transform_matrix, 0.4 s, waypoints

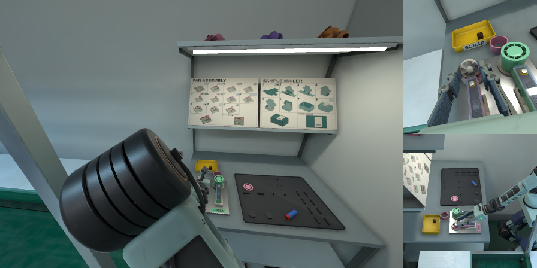R 573 119 70, 84 -8 -54, -12 -99 -4, 39. Camera 12 132 605, 91 -3 -42, -3 -100 0
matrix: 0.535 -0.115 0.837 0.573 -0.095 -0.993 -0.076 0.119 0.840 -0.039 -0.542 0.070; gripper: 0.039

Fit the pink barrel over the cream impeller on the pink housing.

matrix: 0.684 -0.123 0.719 0.580 -0.108 -0.992 -0.066 0.119 0.722 -0.033 -0.692 0.084; gripper: 0.029
